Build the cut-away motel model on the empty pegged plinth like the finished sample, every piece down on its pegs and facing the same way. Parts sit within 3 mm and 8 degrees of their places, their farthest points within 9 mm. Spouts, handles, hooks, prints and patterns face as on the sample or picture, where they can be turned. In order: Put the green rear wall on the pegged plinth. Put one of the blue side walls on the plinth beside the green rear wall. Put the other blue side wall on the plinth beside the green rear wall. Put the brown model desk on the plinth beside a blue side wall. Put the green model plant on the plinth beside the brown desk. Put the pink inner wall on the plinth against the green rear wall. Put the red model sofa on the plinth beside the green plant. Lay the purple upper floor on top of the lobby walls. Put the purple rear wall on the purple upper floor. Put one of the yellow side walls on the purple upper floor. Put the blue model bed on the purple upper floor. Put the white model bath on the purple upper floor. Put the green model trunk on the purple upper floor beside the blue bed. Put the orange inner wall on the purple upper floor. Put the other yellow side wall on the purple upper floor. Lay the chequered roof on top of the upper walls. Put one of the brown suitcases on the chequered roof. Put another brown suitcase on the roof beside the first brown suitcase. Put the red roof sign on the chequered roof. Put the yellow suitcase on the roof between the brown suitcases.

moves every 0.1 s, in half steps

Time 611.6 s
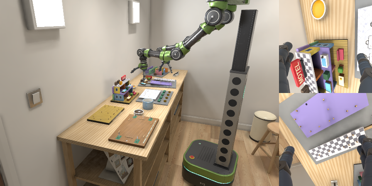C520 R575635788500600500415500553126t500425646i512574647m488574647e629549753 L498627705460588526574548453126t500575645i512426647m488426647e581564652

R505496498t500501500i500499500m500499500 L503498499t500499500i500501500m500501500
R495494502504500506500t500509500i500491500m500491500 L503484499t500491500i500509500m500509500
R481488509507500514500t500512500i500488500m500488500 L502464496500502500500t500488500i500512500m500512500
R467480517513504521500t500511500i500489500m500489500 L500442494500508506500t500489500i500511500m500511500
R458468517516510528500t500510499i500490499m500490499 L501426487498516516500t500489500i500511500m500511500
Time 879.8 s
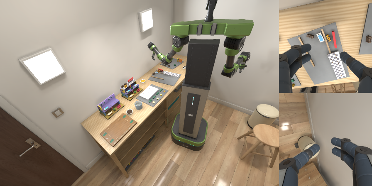C541 R786762603543583535554445563024t500479645i512520647m488520647e704718540 L528730699499600500584501554058t500538645i512463647m488463647e554704620

hold
hold
hold
hold
hold
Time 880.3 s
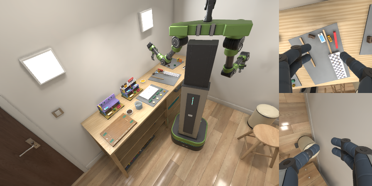C541 R785761603544583535554445563024t500479645i512520647m488520647e704717541 L526730699499600500584500554058t500538645i512463647m488463647e553704620

hold
hold
hold
hold
hold
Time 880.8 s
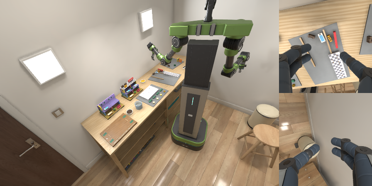C541 R785761603544583535554444563024t500479645i512520647m488520647e704717541 L526730698500600500584500554058t500538645i512463647m488463647e553704620

hold
L502498494502506502500
L502500490502514504500
L502500486508522506500
L500498486514528510500
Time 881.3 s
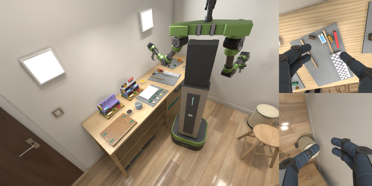C541 R785761603544583535554444563024t500479645i512520647m488520647e704717541 L526730698497600503588501547058t500538645i512463647m488463647e554704619

L500498486520530514500
L502498488524530518500
L502498488526530522500
L502498486526530524500
L500498486524530524500
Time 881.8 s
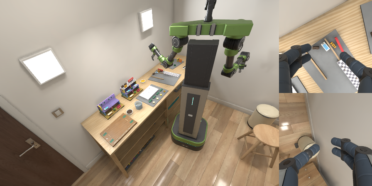C541 R785761603544583535554445563024t500479645i512520647m488520647e704717541 L526730696485596522596508527058t500538645i512463647m488463647e558709612

L500500486522530524500
L500500486520530526500
L500500486518530528500
L502500488518530528500
L502502488516532528500
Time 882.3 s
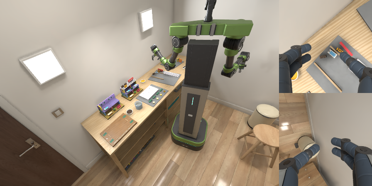C541 R785761603544583535554445563024t500479645i512520647m488520647e704717541 L525730694474588540597525507058t500538645i512463647m488463647e563714605

L500506486512532528500
L500512486508534528500
L498528486502534528500
L498546486498536526500
L498574488488534520500
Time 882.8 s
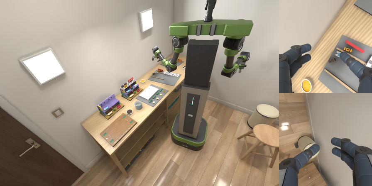C541 R785761603544583535554444563024t500479645i512520647m488520647e704717541 L525736692469581550589543485058t500538645i512463647m488463647e567717599

L496596488480532512500
L496616492472526502500
L496624494468520494500
L496624498464514488500
L496616498464510484500
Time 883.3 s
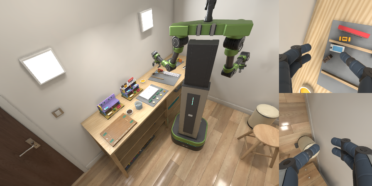C541 R785761603544583535554445563024t500479645i512520647m488520647e704717541 L525761691478590537585537461058t500538645i512463647m488463647e565716602

L498602500464506480500
L498582500466502480500
L498558500472500484500
L498538498480500488500
L500520496488500494500
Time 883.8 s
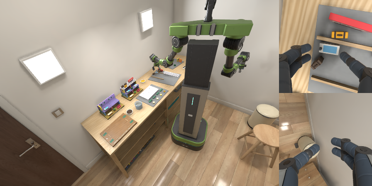C541 R785761603544583535554444563024t500479645i512520647m488520647e704717541 L524776691490598517587517454058t500538645i512463647m488463647e558708614

hold
hold
hold
hold
L500500498496500498500
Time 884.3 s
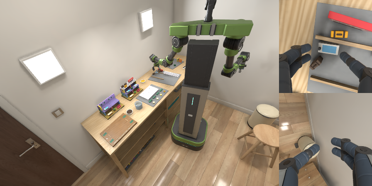C541 R785761603544583535554444563024t500479645i512520647m488520647e704717541 L524777690490598515587516454058t500538645i512463647m488463647e557707616

L498504498490500494500
L498506500482500488500
L498512502476500486500
L498526504480500486500
L500540502486500490500
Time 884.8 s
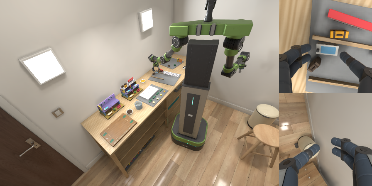C541 R785761603544583535554444563024t500479645i512520647m488520647e704717541 L524780691498600502588503452058t500538645i512463647m488463647e552699625

L500542498492500494500
L502532496
hold
L502506496
hold
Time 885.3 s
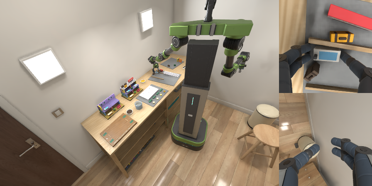C541 R785761603544583535554444563024t500479645i512520647m488520647e704717541 L524786691500600500588500452058t500538645i512463647m488463647e548691632

hold
hold
Rt500496500i500504500m500504500 Lt500496500i500504500m500504500
Rt500489500i500511500m500511500 Lt500495500i500505500m500505500
Lt500495500i500505500m500505500
Lt500498500i500502500m500502500
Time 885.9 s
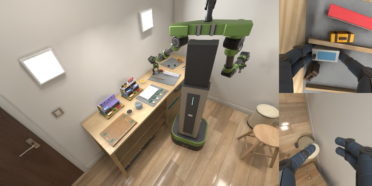C541 R785761603544583535554444563042t500470646i512529647m488529647e704717541 L524786691500600500588500452049t500534645i512467647m488467647e548691632

Rt500497500 Lt500492499i500507499m500506499
Lt500486497i500511498m500511498
L500494498t500486497i500511498m500511498
R502500498496494500500 L500478498502500502500t500488497
R506500498492486498500 L496458504504498502500t500492499i500508499m500507499
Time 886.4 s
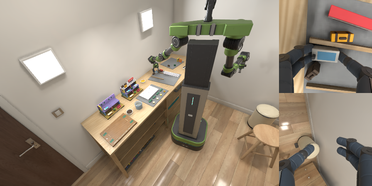C541 R785761603543583535553445565046t500468646i512531647m488531647e704717541 L524785691500600500588501452045t500531645i512469647m488469646e548692632

R512500498484478496500 L488438520512494508500t500494499i500506499m500505499
R516500496480470496500 L478422542522492514500t500496499i500504499m500504499
R518500496476466496500 L472408558532490518500t500497500m500503500
R518498496476462496500 L474396568536492520500i500503500
R518498496474462498500 L478388568538496520500i500504500
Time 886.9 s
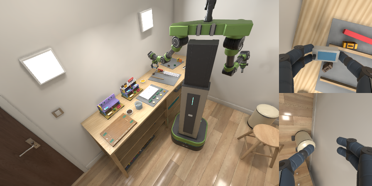C541 R788761603538587532534455583046t500468646i512531647m488531647e707716544 L519767702489598518590518459047t500532646i512469647m488468647e552700625

R520498496474460500500 L486386564540502520500t500495499
R520498498472462502500 L494390558538512520500t500496499
R520498498472462504500 L502400550536520520500t500497499i500503499
R520498498474462506500 L508414538532526522500m500502499
R520498496474460508500 L512430528528530524500t500498500m500502500
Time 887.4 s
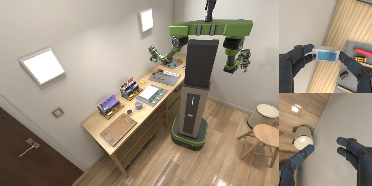C541 R792761603528593523509474596046t500468646i512531647m488531647e713712550 L518746714479587545580542458047t500533645i512469647m488468647e556703622

R520500496476460508500 L516446518522534526500t500496500m500503500
R520498496478458506500 L518458510518536528500t500494499i500504499m500504499
R518498496478458506500 L520468504512536528500
R518498496480458506500 L522476496510536528500t500495499m500504499
R520498496482458506500 L526482492506538528500
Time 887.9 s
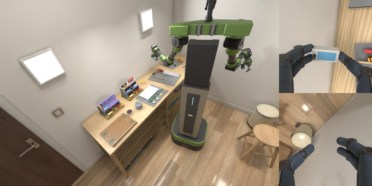C541 R796761602517598514480489597046t500468646i512531647m488531647e717709554 L522738716476576560557561445046t500532645i512469646m488468646e560707618

R520500496482456506500 L528488488504538528500
R520500496484456508500 L530490484502538528500
R520502496484456508500 L532492480502538528500
R520504496486456510500 L536494478500538528500
R520508496486456510500 L538496474498538528500
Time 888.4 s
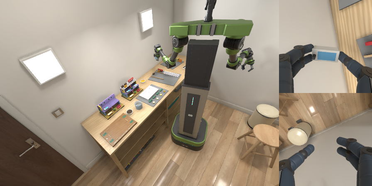C541 R800762602507600506450498587046t500468646i512531647m488531647e721706557 L529736713479571568526571434046t500532645i512469646m488468646e566711612

R518510496488458510500 L540498470496538528500
R516516496488462510500 L542500464494538528500
R512524496492470508500 L546504460492538526500
R508528498494480506500 L550508454490538526500
R504522498498488502500 L552512448488538526500
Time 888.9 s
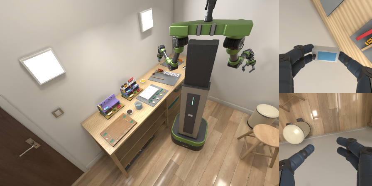C541 R803767601500600500431500573046t500468646i512531647m488531647e724703559 L539737706485571569492569428046t500532645i512469646m488468646e572716604

R500512498 L554518442488536526500
L552522438486534526500
L550524438486530524500
L540520448488524520500
L528516462492518514500
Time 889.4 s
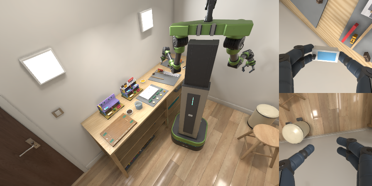C541 R803768601500600500430500572046t500468646i512531647m488531647e724703559 L549741694487575565464558427046t500532645i512469646m488468646e578720592

L514510478496510508500
hold
hold
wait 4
L498498500
hold
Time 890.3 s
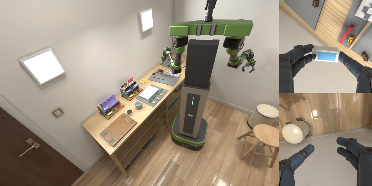C541 R803768601500600500430500572046t500468646i512531647m488531647e724703559 L551742692487575565461556427046t500532645i512469646m488468646e579720589

hold
hold
hold
B500500504
B500500511
B500500520
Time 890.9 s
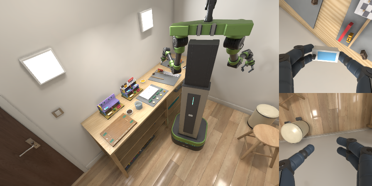C541 R802768605500600500429500570046t500468646i512531647m488531647e724703560 L547742691486575565462556427046t500532645i512469646m488468646e579720588

B500500528
B500500536
B500500544
L498500498 B500500551
B500501558
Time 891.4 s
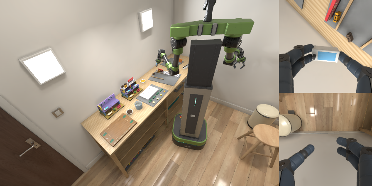C541 R788768630500600500419500559046t500468646i512531647m488531647e719703573 L524742678477575562473556422046t500532645i512469646m488468646e571720582

B501501564
B501500569
B500500574
B500501579
B500501583
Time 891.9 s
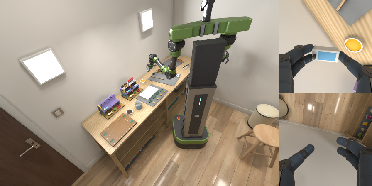C541 R756768670500600500407500536046t500468646i512531647m488531647e705703596 L489742648462575554495556418046t500532645i512469646m488468646e559720568

B500500585
B500500587
B500500588
B500501588
B500501588
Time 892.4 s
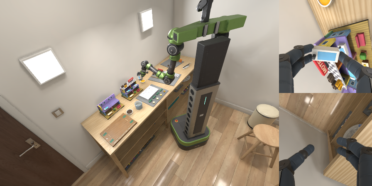C541 R707768704500600500400500506046t500468646i512531647m488531647e680703618 L459742601447575539520556420046t500532645i512469646m488468646e551720546

B501501587
B501500585
B500500581
B500500577
B500500573
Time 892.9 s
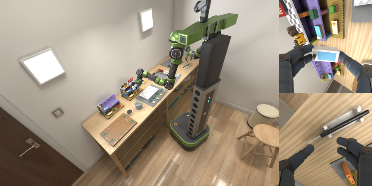C541 R652768721500600500403500476046t500468646i512531647m488531647e652703631 L445743551438575522542556429046t500532645i512469646m488468646e549720525

B500500568
B500501563
B500501556
B500500549
B500500542
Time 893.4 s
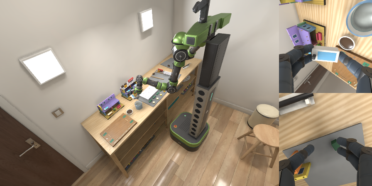C541 R612767723500600500410500457046t500468646i512531647m488531647e629703635 L445743514435575509556556439046t500532645i512469646m488468646e552720509

B500500534
B500500526
B500500517
B500500510
hold
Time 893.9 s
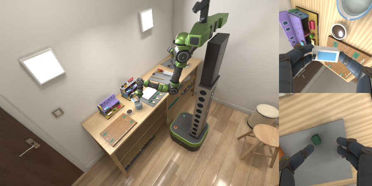C541 R599768722500600500413500451046t500468646i512531647m488531647e620703635 L446743501434575504560556444046t500532645i512469646m488468646e554720503

hold
hold
hold
hold
R502500502500494500500
R506500504500486500500
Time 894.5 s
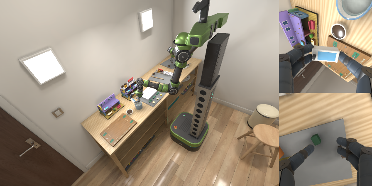C541 R599768722500600500413500450046t500468646i512531647m488531647e620703635 L447743501434575504560556443046t500532645i512469646m488468646e554720503

R512500510500478500500
R516500514500470500500
R520504520500466500500
R522512522500464500500
R522526520502466500500
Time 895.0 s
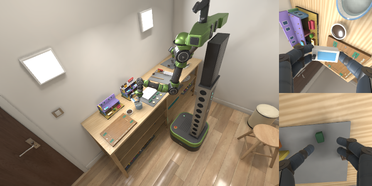C541 R602769726500600499425500433046t500468646i512531647m488531647e622704635 L447742501434575504560556443046t500532645i512469646m488468646e554720503

R518542516502470500500
R514548510500478500500
R508546504
R504530500
hold
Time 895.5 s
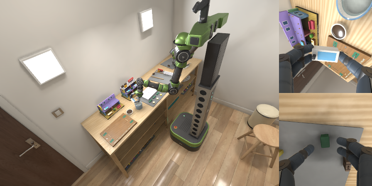C541 R604778728501600499436500423046t500468646i512531647m488531647e624704636 L447742501434575504560556443046t500532645i512469646m488468646e554720503

R500502498502500502500
hold
hold
hold
R502508500t500509500i500492500m500491500
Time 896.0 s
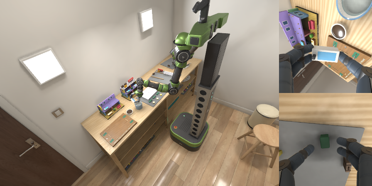C541 R604778728500600500436500423046t500468646i512531647m488531647e624704636 L447742501434575504560556443046t500532645i512469646m488468646e554720503

R502520498500498500500t500512500i500488500m500487500
R502532498t500512500i500488500m500487500
R500536498t500502500i500499500m500498500
R500532498t500507498i500495499m500495498
R502522498t500504500i500496500m500496500
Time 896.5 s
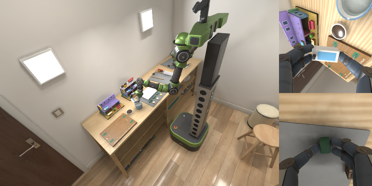C541 R604784728500600500437500423023t500480645i512521647m488519647e623703637 L447742501434575504560556443046t500532645i512469646m488468646e554720503

Rt500505500i500495500m500495500
R502502498t500501500i500499500m500499500
Rt500508496i500494497m500494497
Rt500515493i500489495m500489495
Rt500515493i500488495m500488495
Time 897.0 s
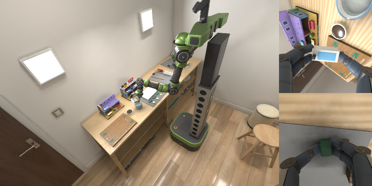C541 R604786728500600500437500423015t500484644i512517646m488516646e623703638 L447742501434575504560556443046t500532645i512469646m488468646e554720503

Rt500515493m500488495
R500488498t500515493i500487495m500486495 L500498500498502498500
R500470498 L494498502494506496500
R496442496500496500500t500515494 L488498506488514492500
R490416494500492500500 L482500512482522488500
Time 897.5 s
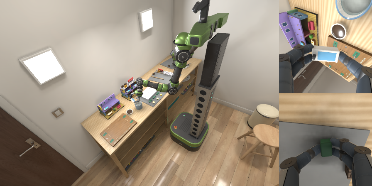C541 R604782728500600500437500422014t500485644i512517646m488516646e623704636 L446742502436576504560553440046t500532645i512469646m488468646e552720503

R476404486500482500500 L478500514478528486500
R460404480500472500500 L472498518476532484500
R448420474500462500500 L472498518476534482500
R442440472500458500500 L470496518476536480500
R440462470500456500500 L472496518476536478500
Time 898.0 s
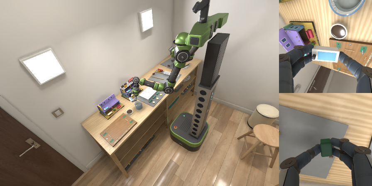C541 R596764724500600500454500411014t500485644i512517646m488516646e623708630 L440743506446584504549535420046t500532645i512469646m488468646e542717506

R440476470500454500500 L474496516478536476500
R440486470500454500500 L474498518480536474500
R440494470500454500500 L476498516482534472500
R440496468500456500500 L474498516484534470500
R440498468500454500500 L476498516486534470500
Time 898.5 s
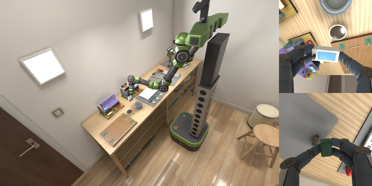C541 R582761718501600500486501401014t500485644i512517646m488516646e622710625 L435743509465594503530514406046t500532645i512469646m488468646e531713509

R440498468498454502500 L474498516488536472500
R440500468498454502500 L474500518488536474500
R442500468500456502500 L474500518490538474500
R446498470500460500500 L474504520492538474500
R454498474500466500500 L474508518494538476500
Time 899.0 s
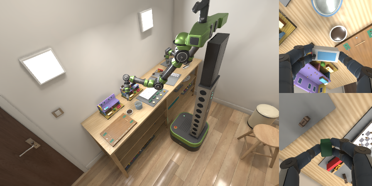C541 R569761712501600500519500402014t500485644i512517646m488516646e620711622 L429743513486599501505502400046t500532645i512469646m488468646e519706513

R464498480500472500500 L476512518494536478500
R478500486500482502500 L480518514496532482500
R490500492500490502500 L486526512498524486500
L492524506500516490500
R502498498
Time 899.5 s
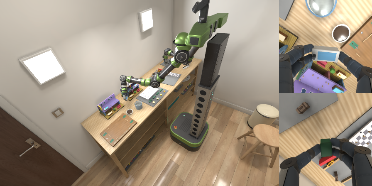C541 R564761709500600500532500405014t500485644i512517646m488516646e619711621 L425748516499600500484500401046t500532645i512469646m488468646e513701515

L502504500
hold
hold
L502498500
hold
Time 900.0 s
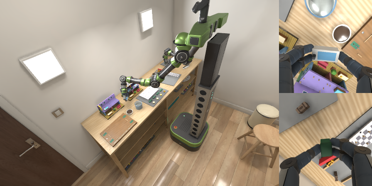C541 R564761709500600500532500405014t500485644i512517646m488516646e619711621 L425749517500600500483500401046t500532645i512469646m488468646e512700515

B499506496
Rt500514494i500486495m500485494 B498517489
B496531481
B494542474
B493551468
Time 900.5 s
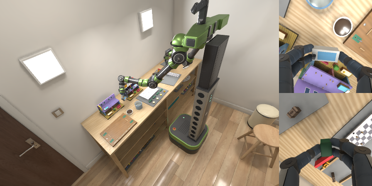C541 R568761702500600500526500403014t500485644i512517646m488516646e617711612 L417748518500600500477500403046t500532645i512469646m488468646e506700511

B493558464
B493562461
B493563460
B493561460
B494557463
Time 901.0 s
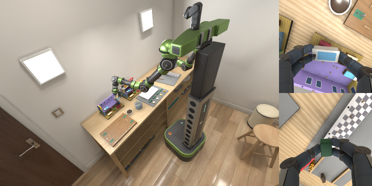C541 R572761681500600500512500401014t500485644i512517646m488516646e610711587 L398749520500600500464500407046t500532645i512469646m488468646e485700502

B494551468
B495542474
B496531481
B498518488
hold
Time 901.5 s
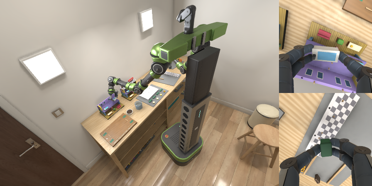C541 R573761670500600500505500400014t500485644i512517646m488516646e603711572 L388749523501600500457501410046t500532645i512469646m488468646e472700498

hold
hold
hold
hold
hold
